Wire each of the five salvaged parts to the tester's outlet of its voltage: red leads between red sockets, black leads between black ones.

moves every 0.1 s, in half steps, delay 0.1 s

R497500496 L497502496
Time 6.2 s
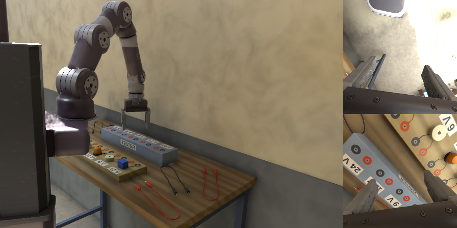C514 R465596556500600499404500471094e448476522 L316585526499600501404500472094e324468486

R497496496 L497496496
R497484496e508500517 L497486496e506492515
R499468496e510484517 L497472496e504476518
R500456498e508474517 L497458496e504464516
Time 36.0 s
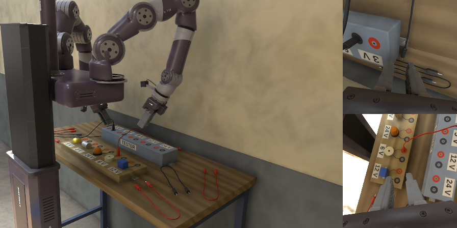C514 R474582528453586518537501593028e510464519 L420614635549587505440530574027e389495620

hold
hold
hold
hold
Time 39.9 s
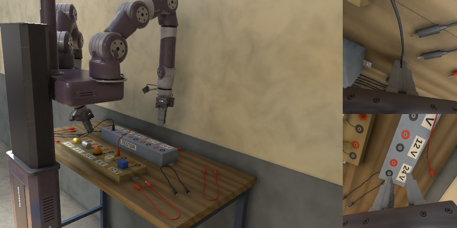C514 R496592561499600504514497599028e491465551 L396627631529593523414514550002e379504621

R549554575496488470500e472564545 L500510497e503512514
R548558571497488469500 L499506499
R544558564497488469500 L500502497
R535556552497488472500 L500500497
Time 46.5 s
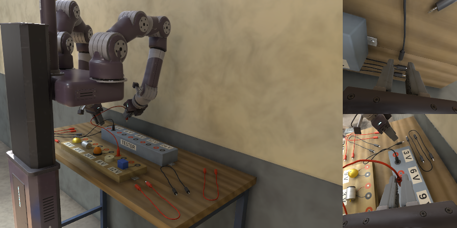C514 R450590588452562562578499562012e487487564 L407616642527590533423500563027e391495620

R499504496
hold
hold
hold
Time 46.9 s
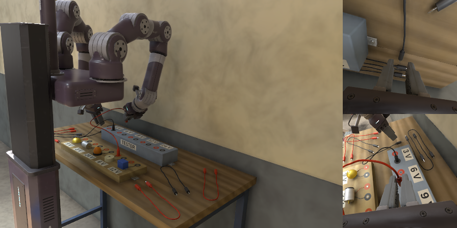C514 R450592588452561563579500561012e487490565 L407616642527590533423500563027e391495620

R480498525501498501500
R460500551501498504500
R452504559500498506500
R455512554500498506500
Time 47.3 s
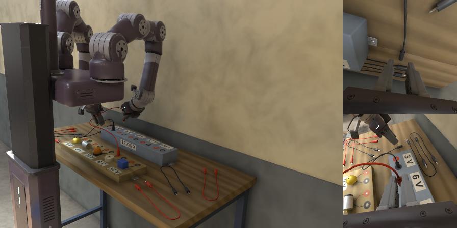C514 R443593597449560562578502562012e478490570 L407616642527590533423500563027e391495620

R472534534
R487554513
R499556501
R501548496
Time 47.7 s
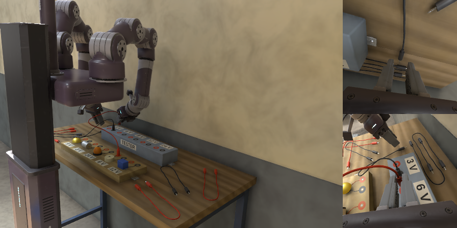C514 R439603602448559562578503563012e473500574 L407616642527590533423500563027e391495620

R501532496
R500518497
R499508496
R500502497
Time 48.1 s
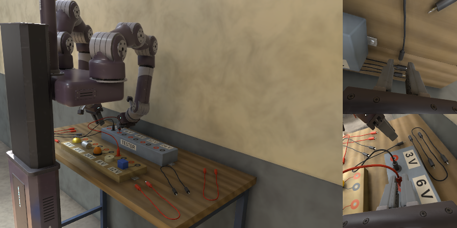C514 R439607602448559562578503563012e473505574 L407616642527590533423500563027e391495620

hold
hold
hold
hold
R501506499 L504514504507500493494
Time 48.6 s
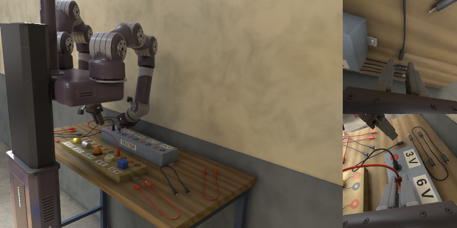C514 R439608601448560561578503563012e473505574 L407616642527590533423500563027e391495620

R501514499 L507528513517502486500
R501520499 L507536513520502483500
R500520500 L508536511520500483500
R500520500 L507532507518498485500
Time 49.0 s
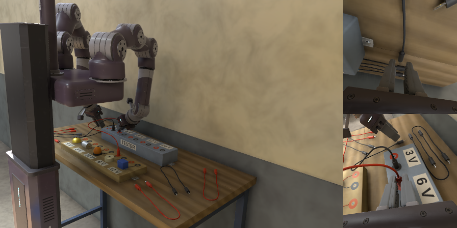C514 R439610601448559562578503563012e474508574 L408622644534585541423500564021e388504621

L503524503514500489500e489550508
L501518501509500494500
L501512501504500499479
R501510499
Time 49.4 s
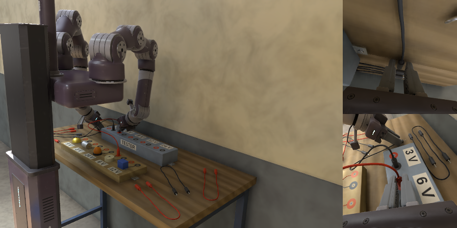C514 R439611601448558562578503563012e474509574 L409628646541577549423500564021e386515622

R501506499 L503502497
hold
hold
hold
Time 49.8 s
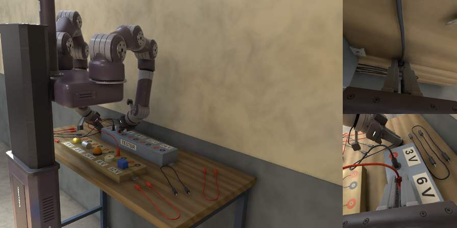C514 R439611601448558562578503563012e474509574 L409628646541576550423499564011e386515622

hold
R501502499497502500510 L501490499
R501500499 L501476496497498500500
R500500497499500499500 L501460496487494501500
R500496494 L501446490476488504500
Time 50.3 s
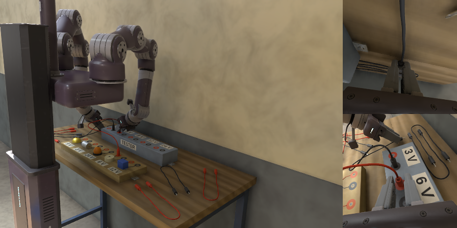C514 R439611602448559562578503562022e474509574 L409625646540578549422501563011e386513622

R504486487 L501434479470484504500
R511476480500500500505 L503428469467484504500
R520462472 L506422458466484506500
R526452469 L509418449466482506500
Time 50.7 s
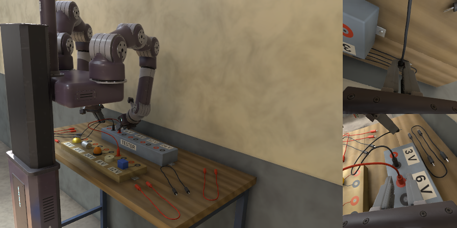C514 R441607599448559562578503562027e475506573 L410611641533588534415511552011e390494621

R520466472499500499500 L510416439465482504500
R513488476494502497500 L510416434465484504500
R516498468486504494500 L509418432466484506500
R524498453477506489500 L509420432466484506500
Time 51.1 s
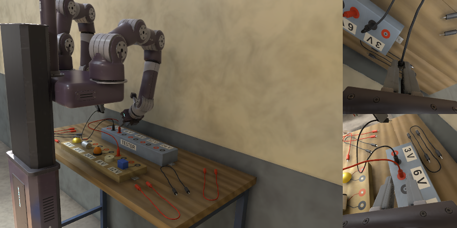C514 R446602592451564559579504561027e482498570 L412590626525596513408519535011e396466615

R536496434475506486500 L509426432465482504500
R544496420473506487500 L510432431466482503500
R551498410473506487500 L512440429466484503500
R554498401472506486500 L510448428465484504500
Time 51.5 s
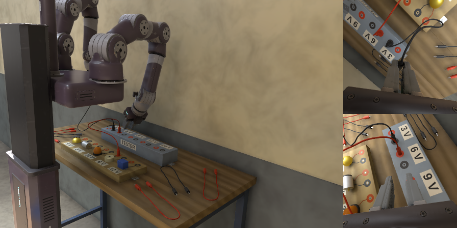C514 R453601579459577550582507557027e486491565 L414577614522597495405523520011e399453614

R556498397472506486500e558470454 L507462428465482504500e507480499
R556496397472506486500 L507474428465482504500e509490494
R556498397472506486500 L506492429466482506500e514510506
R554498398472508486500e526486466 L504512434466484506500e520534520
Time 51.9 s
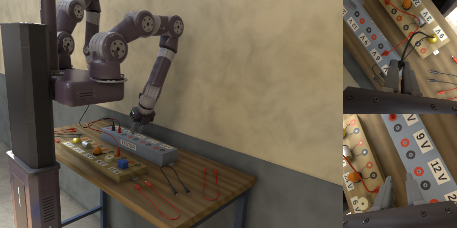C514 R467600555471590533586509550027e502483550 L416570597521593471402521499011e403447614

R554496398470508484500e521486482 L506532443465484504500e521558541
R557496398472506486500 L504546453465482504500
R558498397473506487500 L503554463467482504500
R557498398472506486500 L502560470467482504500
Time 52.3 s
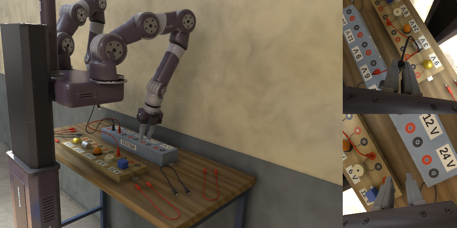C514 R480600534482597516589509544027e512479535 L417579587522584450403515482011e408463625

R554496398472506486500 L499564479467482504500
R553496400472508486500 L497564486470482504500
R554502401469508486500 L497560492470482504500
R554510401469506486500 L496554496470484504500
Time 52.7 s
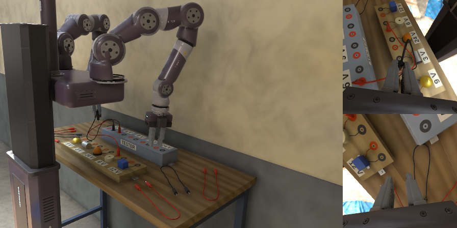C514 R491600513492600497592508537027e516476518 L417593584528570434406505466011e407486638

R551520407469506486500 L496544499480490503500
R547530411469506486500 L497530497492494503500
R541538420470506484500 L499514499
R534542432470506484500 L499504499500500500500
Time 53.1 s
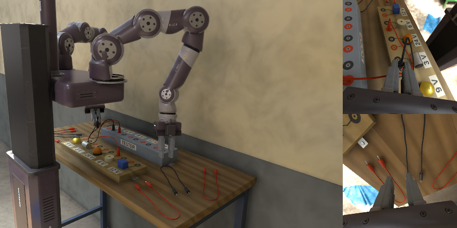C514 R501605496500598480594506532027e519480510 L417600583530564429408500461011e405497642

R528544446470506484500
R521542459472506486500
R513532473477506489500
R507524484483504491500
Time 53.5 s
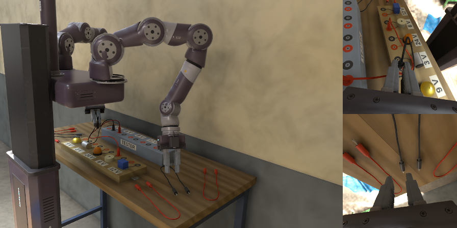C514 R507615485509591460596503526027e524497511 L417601583530564429408500461011e405498642

R503514492
hold
Re482496501
hold
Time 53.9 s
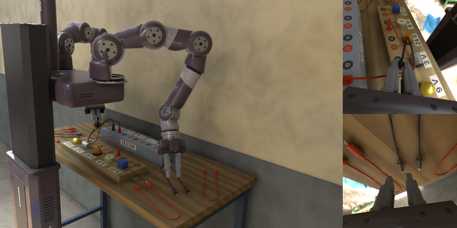C514 R507617484510589456597502526027e524500513 L417601583530564429408500461011e405498642

Re482496501
Re482496501
R497498500
R496498501 L497500500
hold
L497498500
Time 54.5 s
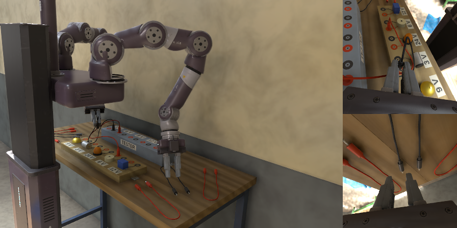C514 R507617485510589456597502526027e524500513 L417601584530564429408500461011e405498642

hold
hold
L509500475
L521500451
L526504444501498501500
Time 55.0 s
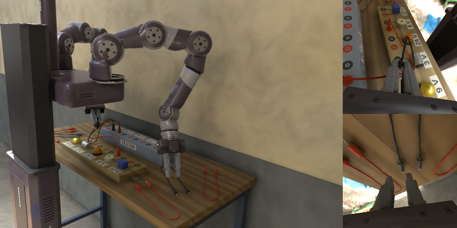C514 R507616485510589456597502526027e524500513 L418601580530563429408500461011e410499640

L521512448
L513534465
L504554484
L499556496
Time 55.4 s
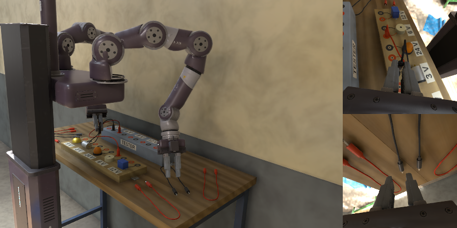C514 R507617485510589456597502526027e524500513 L423605571530564429408499461011e417504636

L497546500
L497532500
L497518500
L500508500
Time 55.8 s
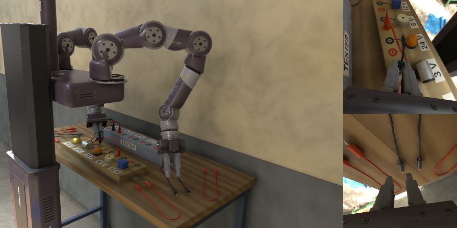C514 R507617485510589456597502526027e524500513 L423615571530564429408500461011e417515635

hold
hold
L497498500
hold
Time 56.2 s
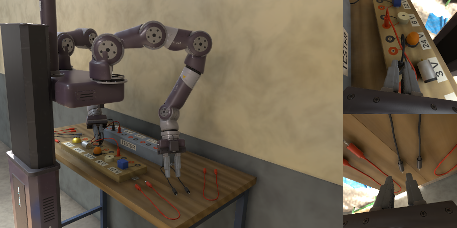C514 R507617485510589456597502526027e524500513 L423616571530564429408500461011e418516635

R499500499499500499494 L497500500
R503514494487498496500 L499506499
R506528492475498491500 L499514499
R504536493468498490500 L497520500
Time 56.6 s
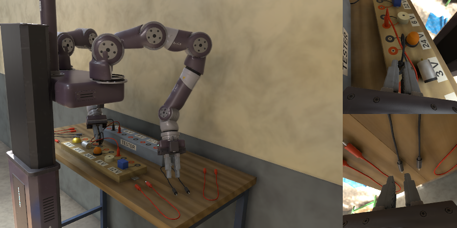C514 R508619484512586451596501526021e523506519 L423617571530564429408500460011e417517635

R504536493468498490500 L497522500
R501530493473498493500 L497520500
R500524494480500494500
R497516497490500496500 L497512500
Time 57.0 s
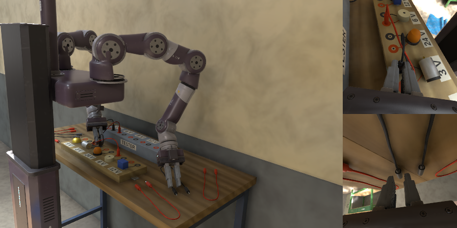C514 R509626483518574435596501527021e520518528 L423619571531562428408500460011e417519635

R497510500497500497480
L497508500
L497506500
L497504500
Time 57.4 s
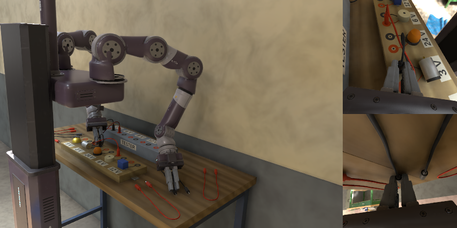C514 R509628482519570431596500527012e518523531 L423619571531563428408500460011e417519635

hold
hold
hold
hold
R501490501 L497502500501502501510
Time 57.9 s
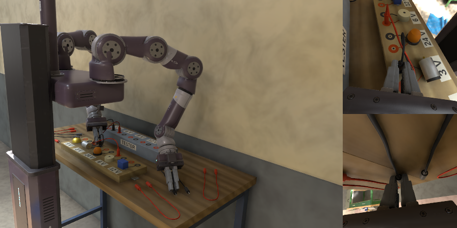C514 R509628482519570431596500527012e518523531 L423619571531563429408500460011e417519635

R501476501503500500500 L497500500
R497458500514500503500 L499498499
R493444499527502504500 L497496500
R487436501534502506500 L493488507
